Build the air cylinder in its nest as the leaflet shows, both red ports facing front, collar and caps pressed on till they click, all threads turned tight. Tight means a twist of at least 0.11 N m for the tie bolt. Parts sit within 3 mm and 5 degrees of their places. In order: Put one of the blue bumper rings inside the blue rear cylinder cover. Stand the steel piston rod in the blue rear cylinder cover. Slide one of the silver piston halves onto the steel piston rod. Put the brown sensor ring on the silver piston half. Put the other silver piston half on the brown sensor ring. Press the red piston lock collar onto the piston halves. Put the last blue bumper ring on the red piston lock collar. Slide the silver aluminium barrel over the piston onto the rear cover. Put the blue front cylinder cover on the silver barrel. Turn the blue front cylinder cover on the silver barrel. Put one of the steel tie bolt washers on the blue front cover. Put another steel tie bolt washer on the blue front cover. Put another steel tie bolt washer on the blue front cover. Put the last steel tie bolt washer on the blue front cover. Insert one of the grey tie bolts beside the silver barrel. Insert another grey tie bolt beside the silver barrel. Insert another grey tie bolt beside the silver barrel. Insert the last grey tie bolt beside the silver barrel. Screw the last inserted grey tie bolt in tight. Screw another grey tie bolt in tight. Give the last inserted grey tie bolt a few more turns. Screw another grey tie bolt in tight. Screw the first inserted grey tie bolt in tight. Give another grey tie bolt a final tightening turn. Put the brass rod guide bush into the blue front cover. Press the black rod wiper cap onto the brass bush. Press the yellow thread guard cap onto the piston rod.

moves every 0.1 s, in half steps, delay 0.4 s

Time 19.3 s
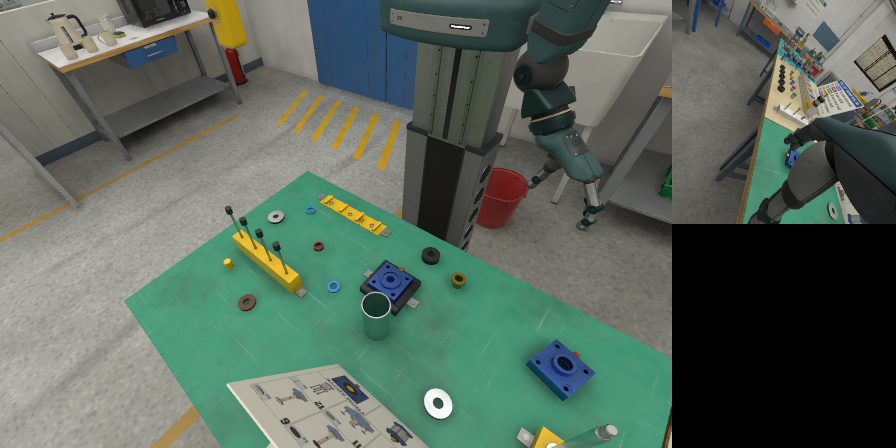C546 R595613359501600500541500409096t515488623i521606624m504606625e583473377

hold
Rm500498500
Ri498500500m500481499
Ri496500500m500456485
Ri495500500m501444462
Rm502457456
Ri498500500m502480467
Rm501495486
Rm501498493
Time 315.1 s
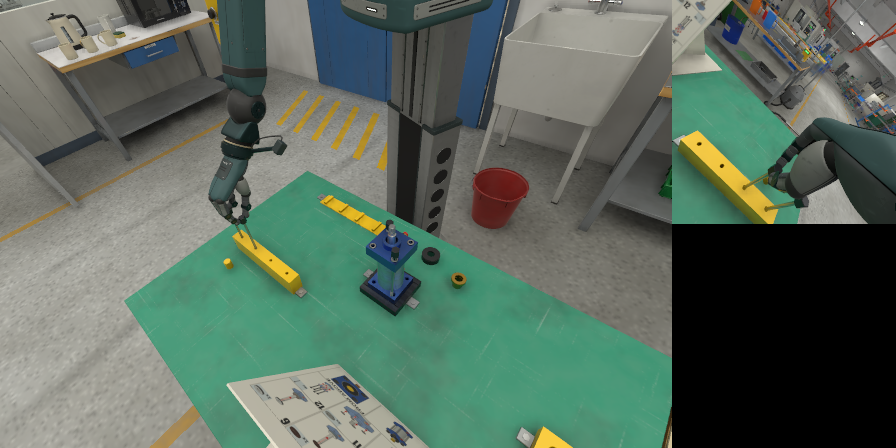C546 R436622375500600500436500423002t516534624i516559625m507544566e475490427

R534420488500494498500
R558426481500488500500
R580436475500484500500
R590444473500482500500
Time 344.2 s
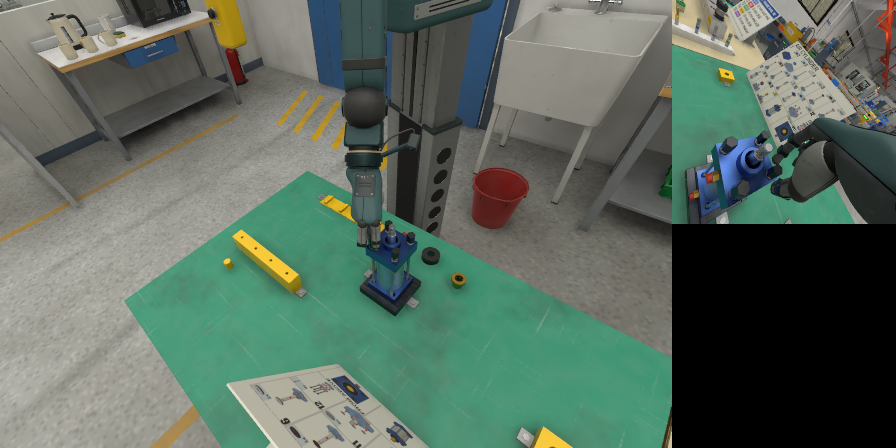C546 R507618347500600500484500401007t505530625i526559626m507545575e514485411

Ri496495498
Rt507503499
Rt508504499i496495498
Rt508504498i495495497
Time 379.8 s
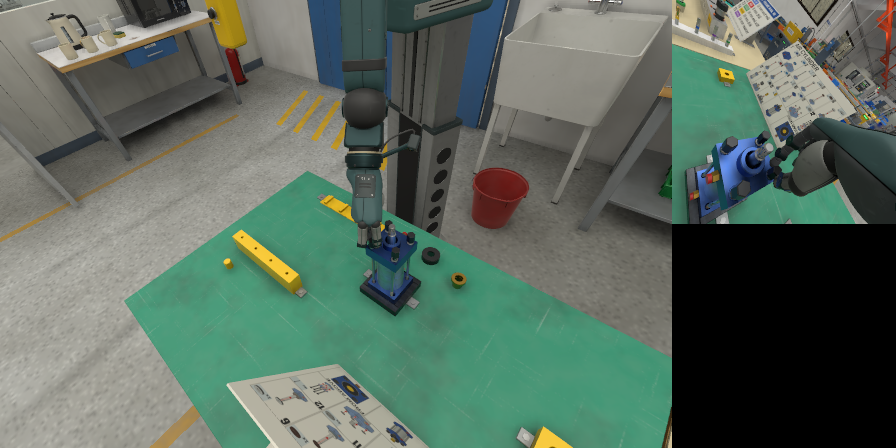C546 R507618347500600500484500401000t507536624i525553625m507545575e514485411

Rt506505499
Rt500499500i500501500
Rt498496500i501503500
Rt497495500i503505500
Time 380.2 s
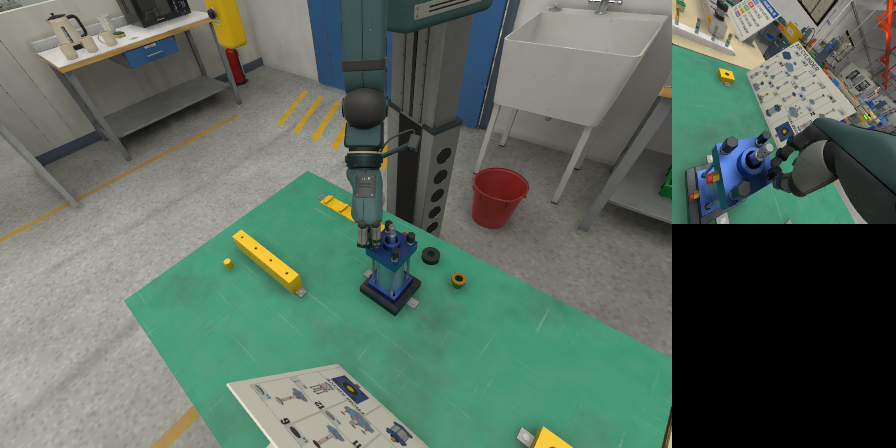C546 R507618347500600500484500401000t508536624i524554626m507545575e514485411

Ri503503500
Rt497499500i503501500
Rt496502500i503498500
R500500500t496503500i503497500
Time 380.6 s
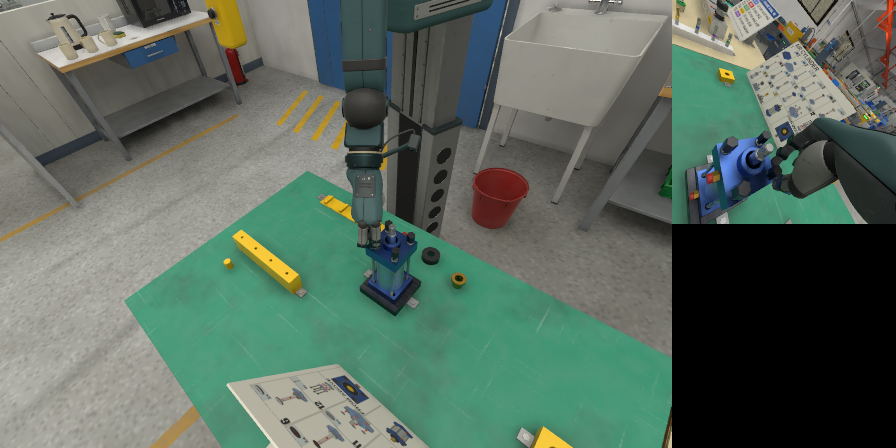C546 R507618347500600500484500401002t507533624i524557626m507545575e514485411

Rt499504500i501496500
Rt503506500i498494499
Rt507508499i495492497
Rt508509499i494491497
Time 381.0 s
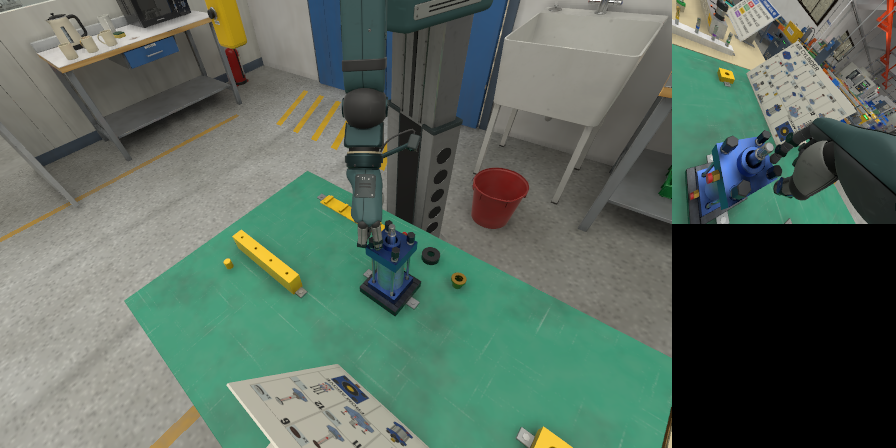C546 R507618347500600500484500401005t503532624i528558626m507545575e514485411

Rt508504499i496494498
Rt507503500
Ri497495498
hold
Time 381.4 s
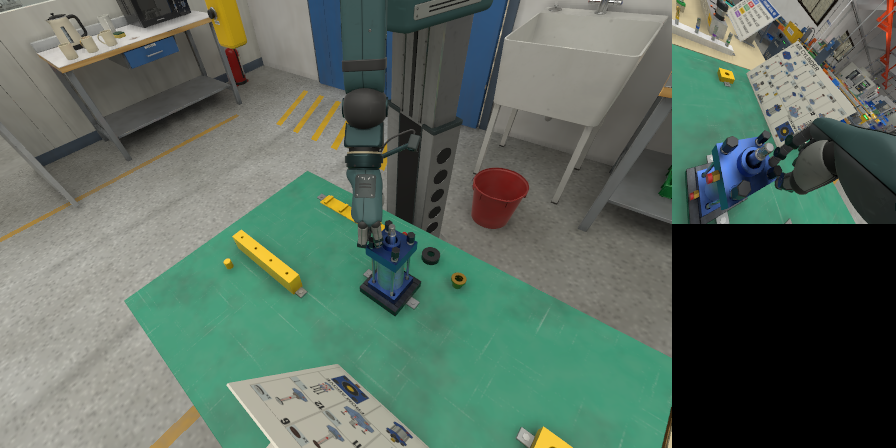C546 R507618347500600500484500401000t505538624i527553625m507545575e514485411

hold
hold
hold
hold
hold
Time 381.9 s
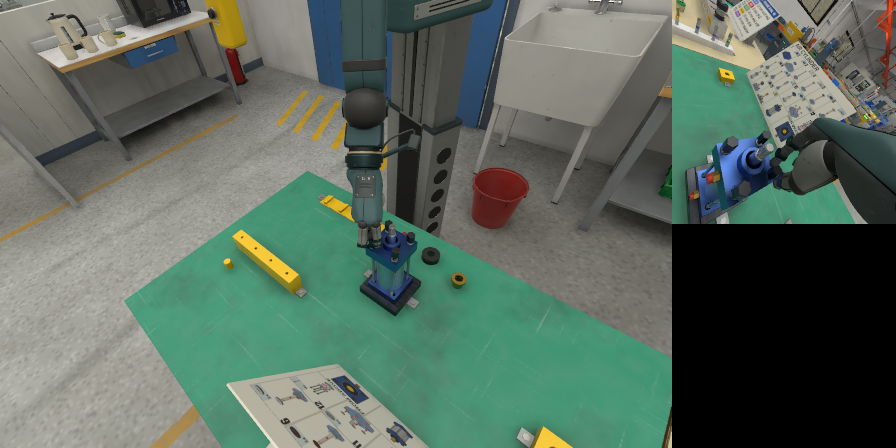C546 R507618347500600500484500401000t507536625i525553626m507545575e514485411

Rt503505499i499495498
Rt499501499i502500499
Rt495497500i504503500
Rt497496500i503504500
Rt501494500i499506500
Rt507493500i493506500
Rt510494500i490505500
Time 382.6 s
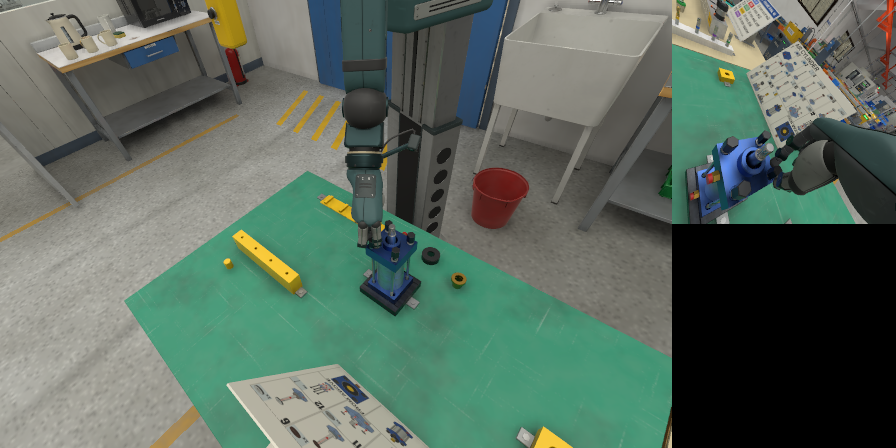C546 R507618347500600500484500401000t507536625i525554626m507545575e514485411

Rt499500500i501500500
Rt501501500i499501500
Rt504501500i495503500m499499499
hold
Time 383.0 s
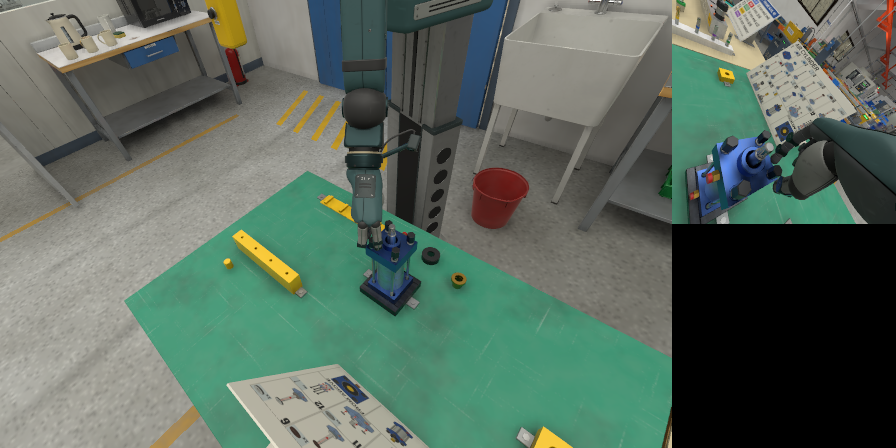C546 R507618347500600500484500401007t506531624i525560625m507545575e514485411

R500494500t504498500i494504500
R500480500500502498500i498502500
R500462502
R498440502
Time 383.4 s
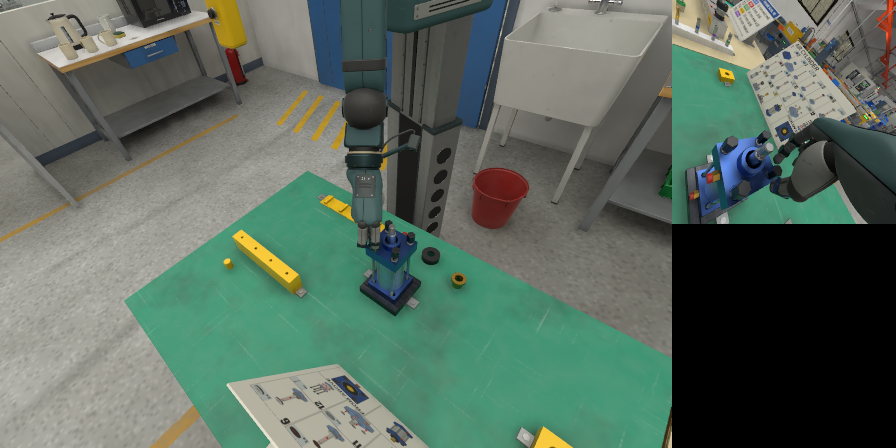C546 R507618347500600500484500401009t511529625i521563625m507545575e514485411

R510430500500498500500
R538438500502492500500t501500500
R562462503502488500500
R576498503500484500500
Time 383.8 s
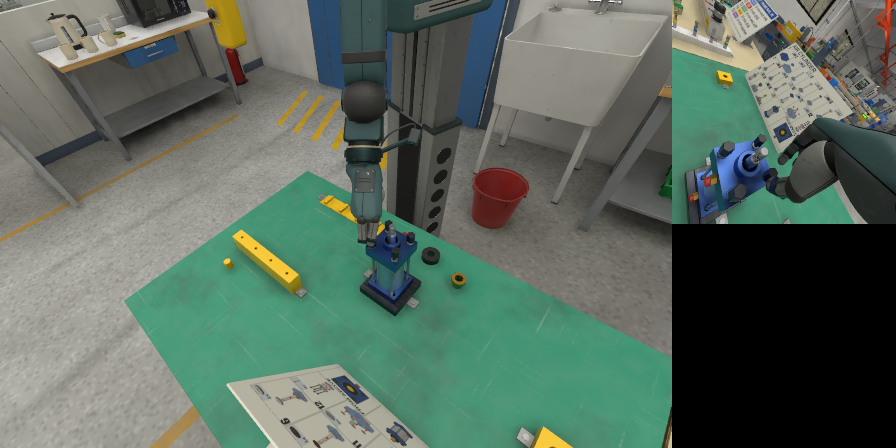C546 R507614347500600500483500401012t514528625i515566625m506544575e514481412

R572526501500486500500
R550536501500490500500
R528528500
R512514502500498500500
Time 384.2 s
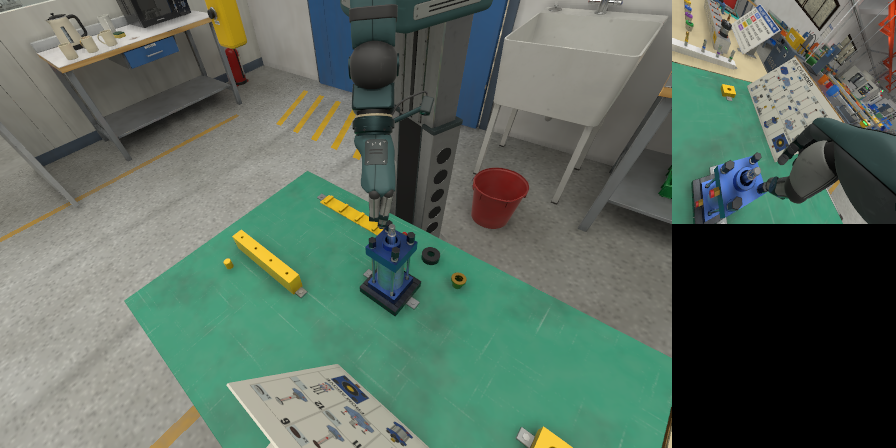C546 R514602348500600500488500401012t515528625i515566625m506544575e519471417

hold
hold
hold
R502524500
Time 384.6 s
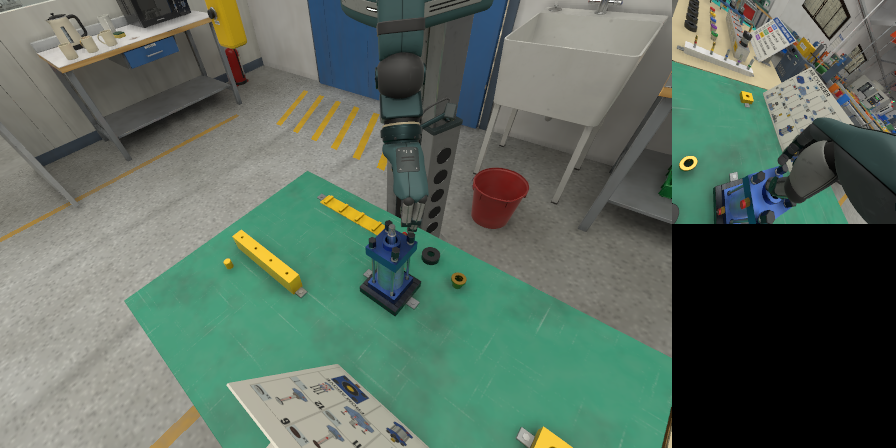C546 R525608348500600500496500400012t515528625i515566625m506544575e524475414

R502546500
R502546500
R500534500
R500518500
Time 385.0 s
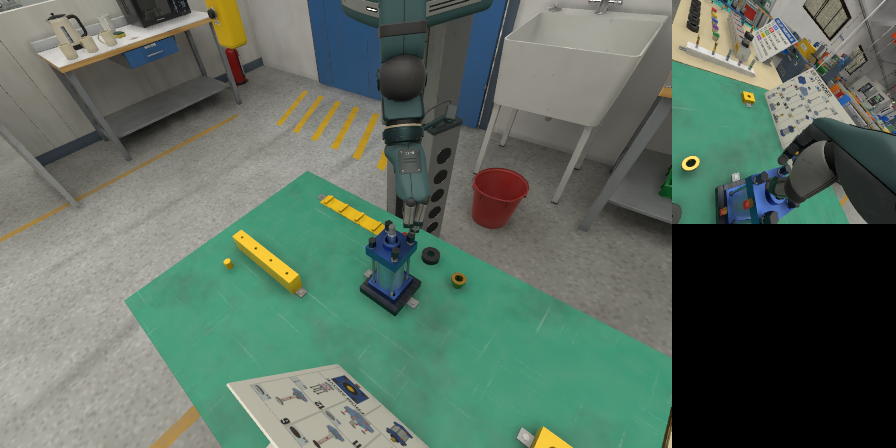C546 R526608348500600500496500400012t515528625i515566625m506544575e524476414

hold
hold
hold
Rt500506500i500495500
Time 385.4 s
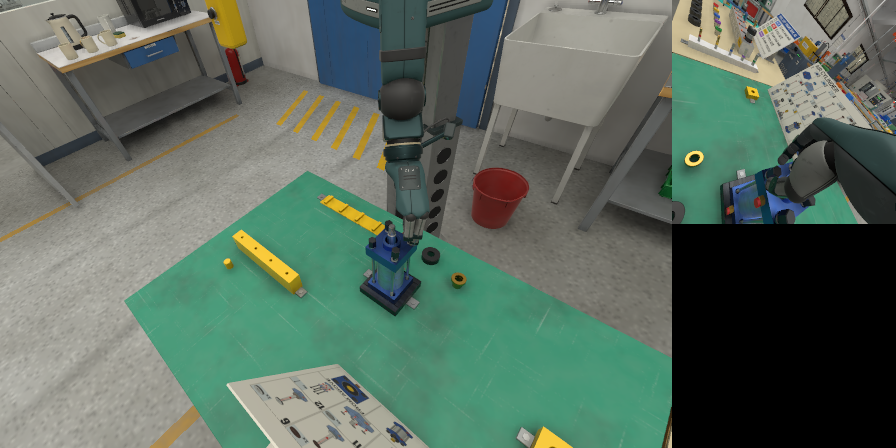C546 R526617348500600500496500400012t515528625i515566625m506544575e524483411

hold
Ri500495500
Rt500505500i501494500
Rt500501500i501495500
Ri500498500
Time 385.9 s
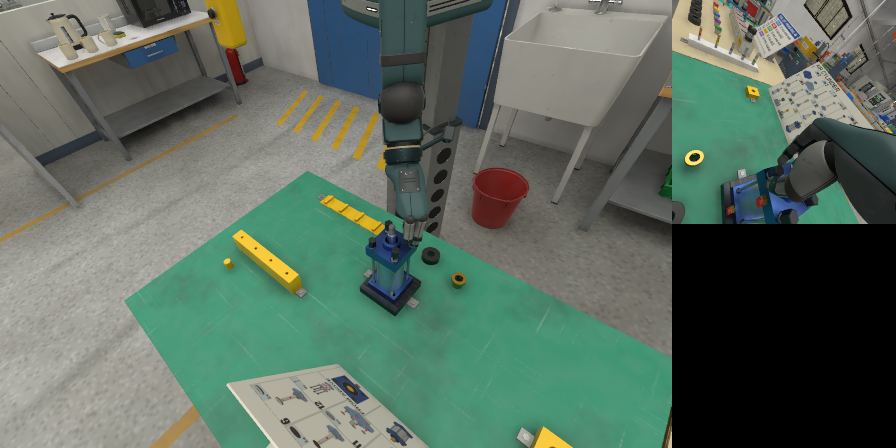C546 R526618348500600500496500400009t515530625i515564626m506544574e524484410

Rt500505498i500496498m500500499
Rt501510497i501492497m500500497
hold
Rm500500497
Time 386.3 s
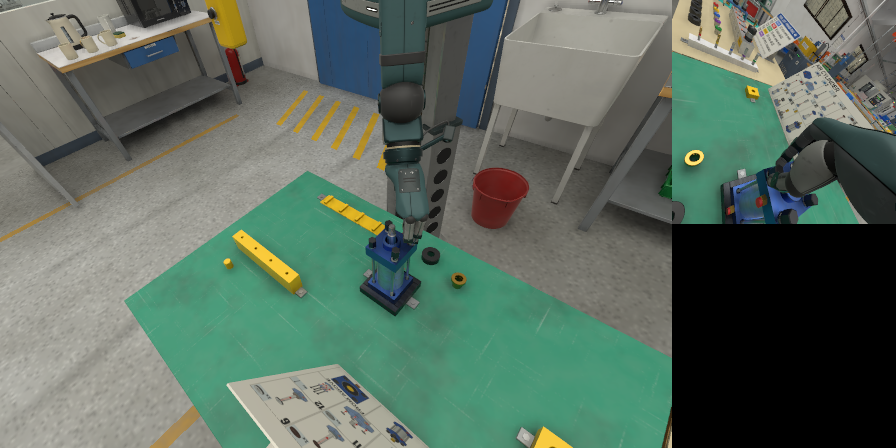C546 R526618348500600500496500400004t515533625i516559626m506544574e524484410

Rm500500497
Rm500500497
Rm500500497
hold
Rm500500497
hold
hold
Rm500500497
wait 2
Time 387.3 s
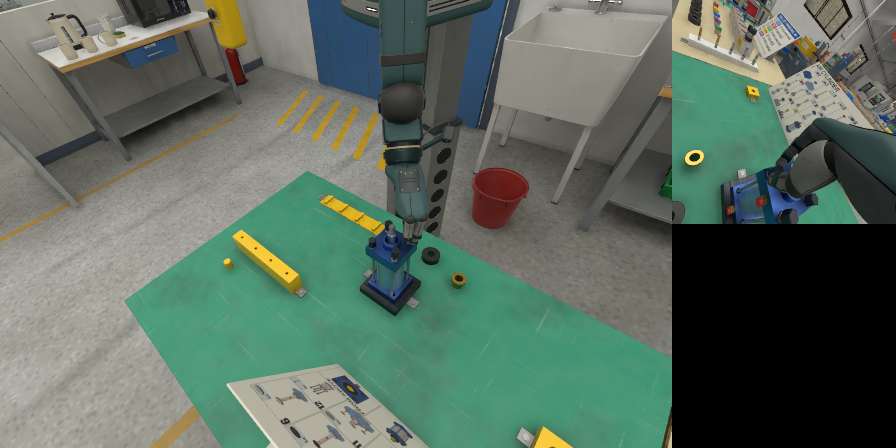C546 R526618348500600500496500400003t515534624i516559625m506545567e524484410

Rm500500498
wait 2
Rt501504499i501497499m500500502
Rt500496500i500504500m500500503
Rt498495500i501505500m500500504
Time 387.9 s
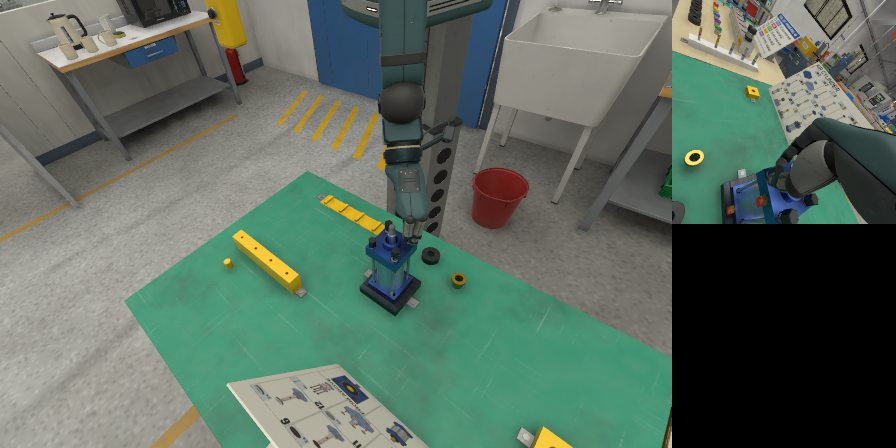C546 R526618348500600500496500400003t515534624i516559625m506545563e524484410

Rt495497500i505503500m500500503
Rt490501500i509499500
Rt489505500i511495500m500500502
Rt492506500i507494500
Rt499508499i502493499m500500502
Rt505509499i496491498
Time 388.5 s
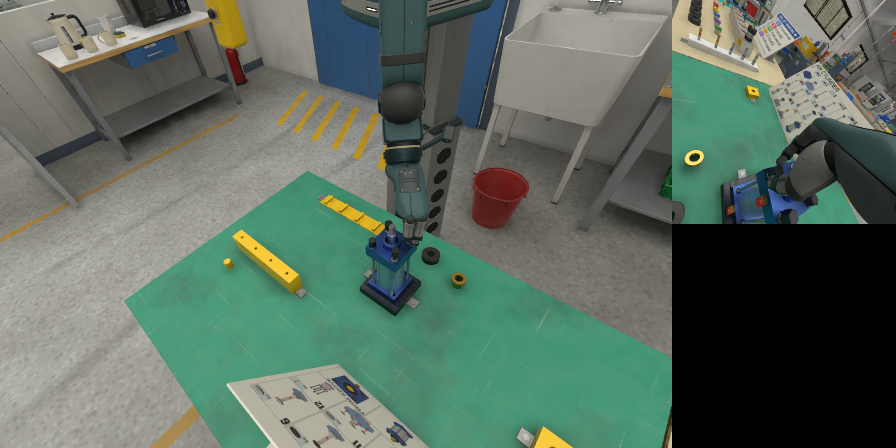C546 R526618348500600500496500400009t514530624i518563625m506545567e524484410

Rt508510499i495490498
Rt508506500i496494499m500500501
Rt508505499i497495498
Rt508505499i496495498
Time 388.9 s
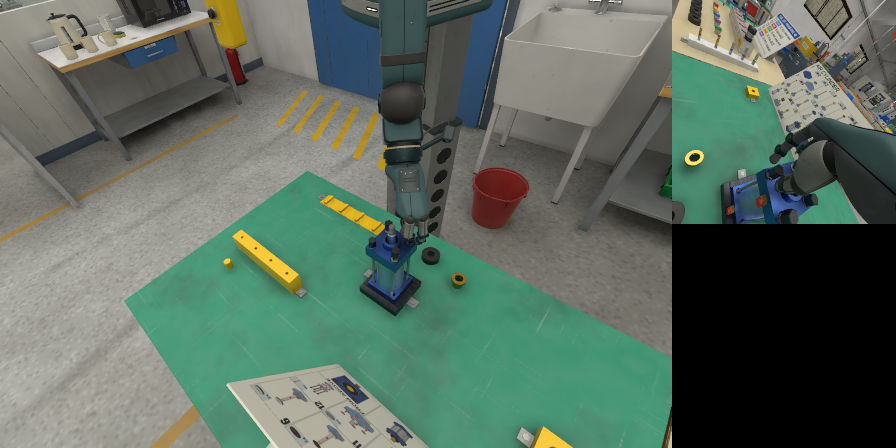C546 R526618348500600500496500400000t503536625i528557625m506545569e524484410

Rt509506498i496495497
Ri496495497
Rt509507497i496494497
Rt509508497i496493497
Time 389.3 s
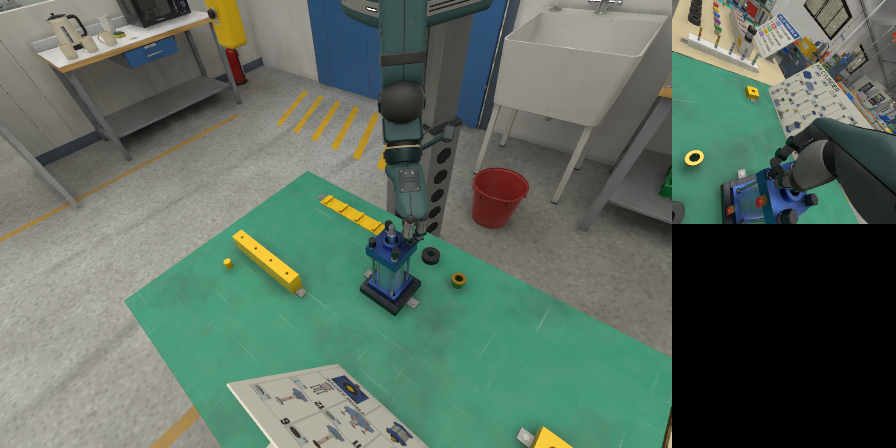C546 R526618348500600500496500400000t506538625i524554626m506545570e524484410

hold
Rt507509497
Rt504499500i499502500
Rt503496500i499505500m500500501
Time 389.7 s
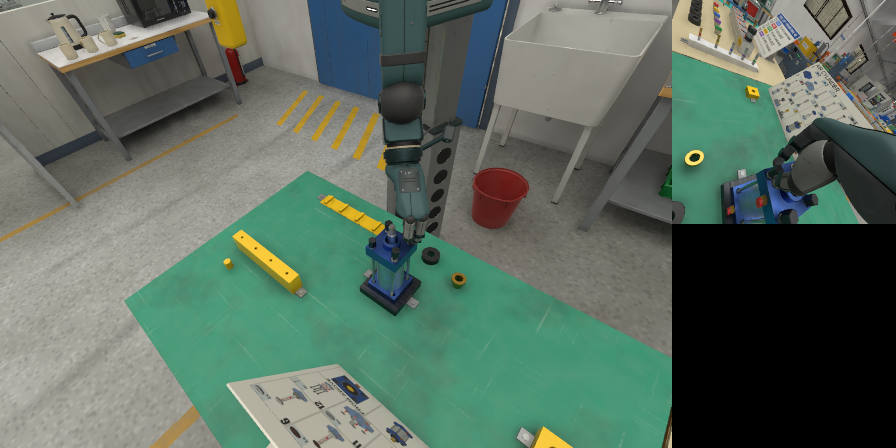C546 R526618348500600500496500400001t510535625i520557625m506545570e524484410

Rt501496500i499505500
Rt497497500i503503500
Rt491500500i507500500
Rt488504500i511496500
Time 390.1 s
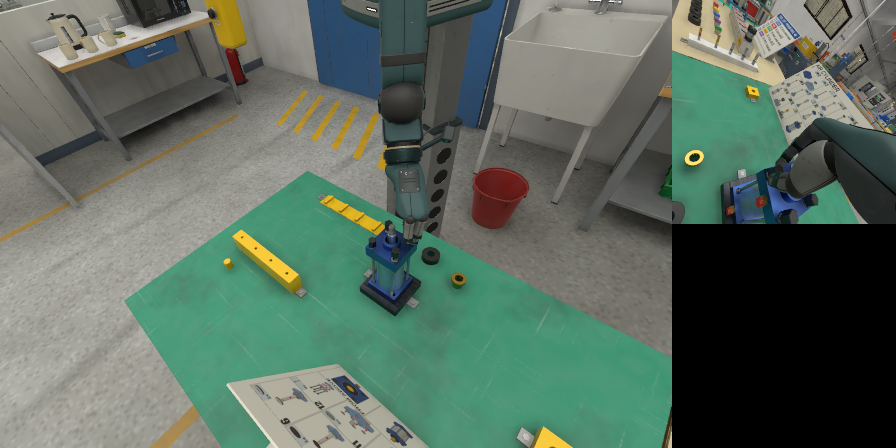C546 R526618348500600500496500400003t515534625i516559625m506545570e524484410

Rt489506500i510495500
Rt496507500i505494500
Rt503509499i499492498
Rt507510499i495490498
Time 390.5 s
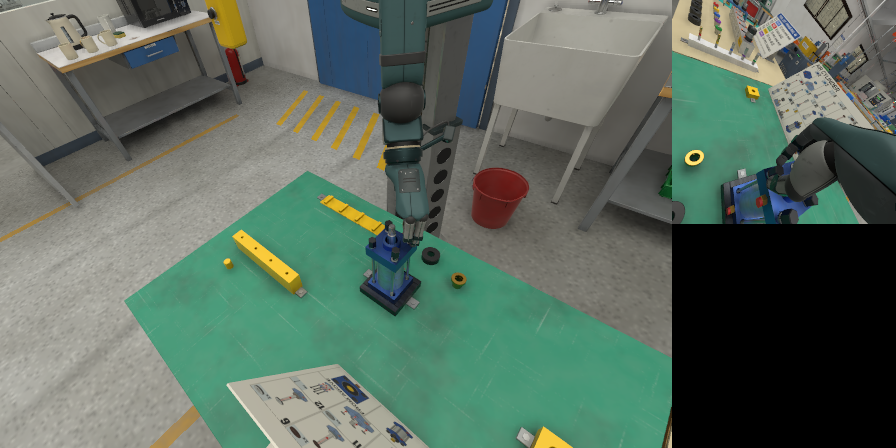C546 R526618348500600500496500400009t513530625i519563625m506545571e524484410

Rt508507499
R500500500
Rt508505499i497495498
Rt508506498i496495497
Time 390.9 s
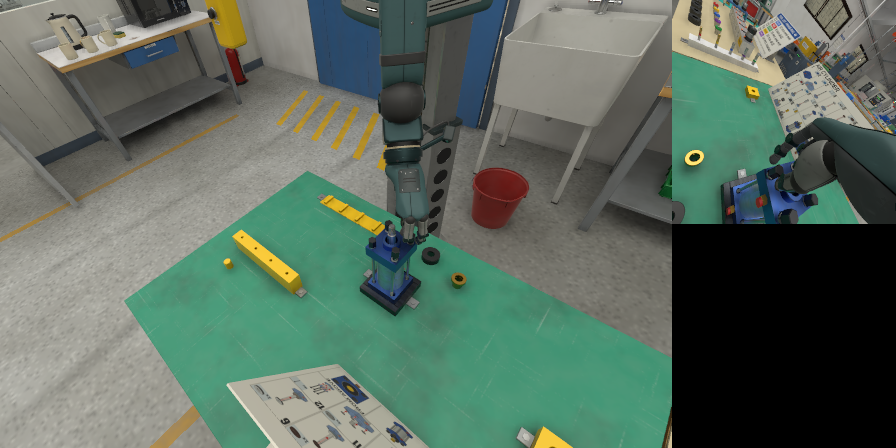C546 R526618348500600500496500400000t504537625i527556625m506545571e524484410

R500502500500500500500t509506498i496495497
Rt509507497i495495497
Rt509508497
Rt509508497i496493497
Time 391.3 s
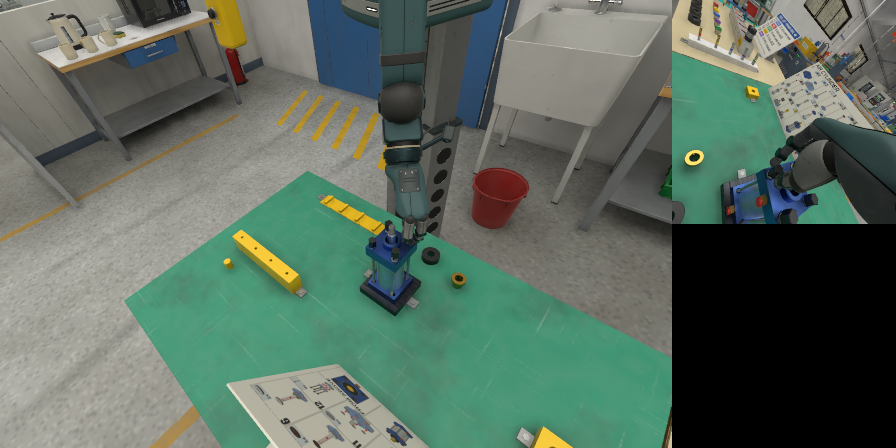C546 R526618348500600500496500400000t507537625i524554626m506545571e524484410

Ri498492498
Rt504500500i498501500
Rt503498500i499503500
Rt502496500i499505500
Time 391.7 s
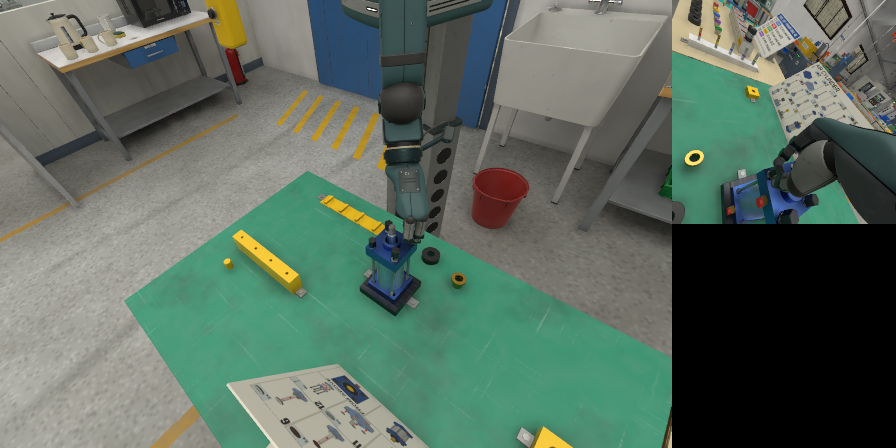C546 R526618348500600500496500400001t511535624i519557625m506545571e524484410

Rt499496500i501504500
Rt494498500i506502500
Rt489502500i510498500
Rt488506500i511495500
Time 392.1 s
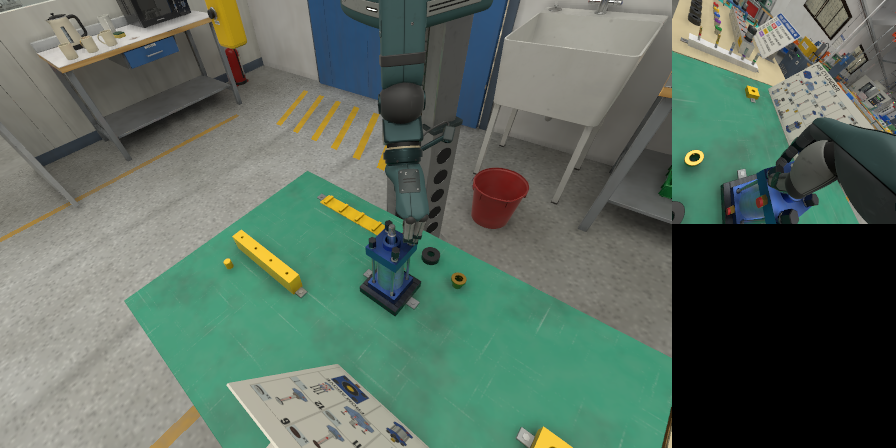C546 R526618348500600500496500400004t515533625i516559626m506545571e524484410

Rt493507500i507494500
Rt500508500i501493499
Rt506510499i496491498
Rt508510498i495490497
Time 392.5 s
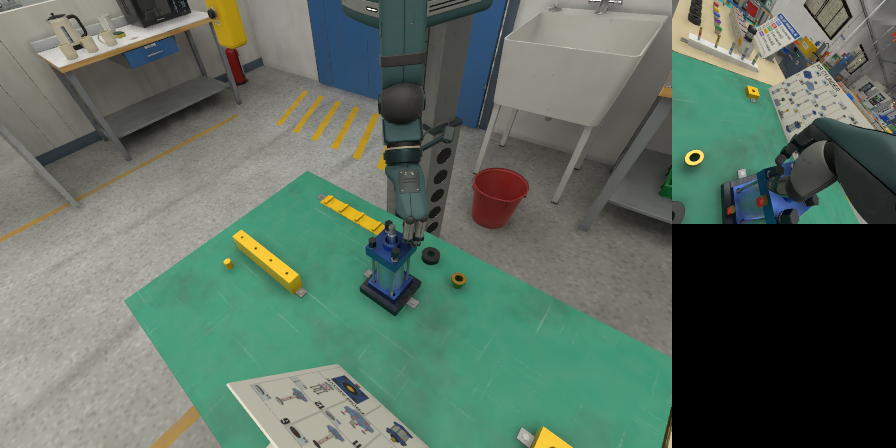C546 R526618348500600500496500400009t511530625i521562626m506545571e524484410

Rt508506499i496494498
Ri497495498
Rt508505499i496495498
Rt508506498
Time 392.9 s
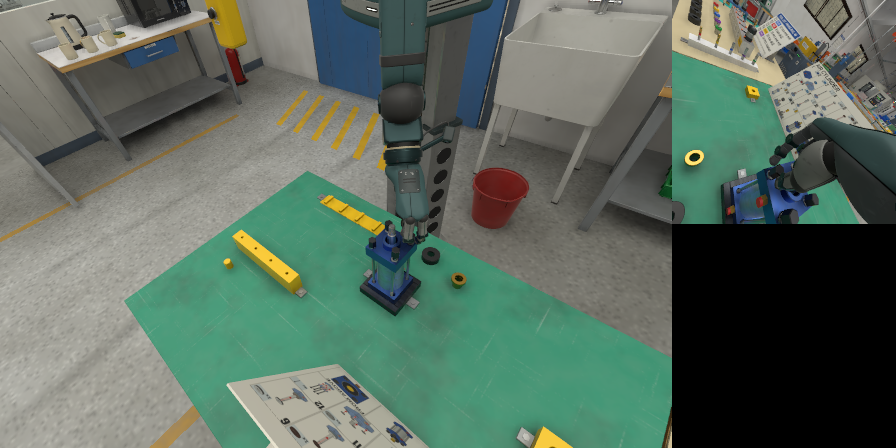C546 R526618348500600500496500400000t505538625i526554625m506545571e524484410

Rt509507498i496495498
Rt509507497i496494497
Rt509508497i496493497
Rt508509497
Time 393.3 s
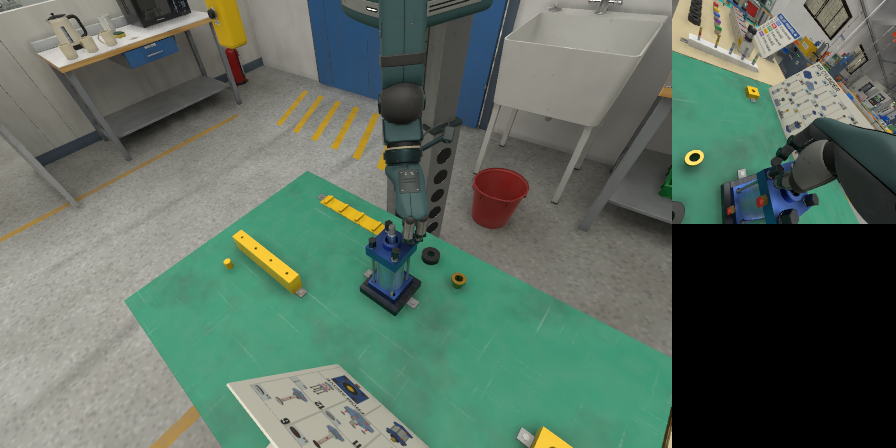C546 R526618348500600500496500400000t507537625i523555625m506545571e524484410

Rt507510497
Rt503499500i499502500
Rt503496500i499505500
Rt501496500i499505500
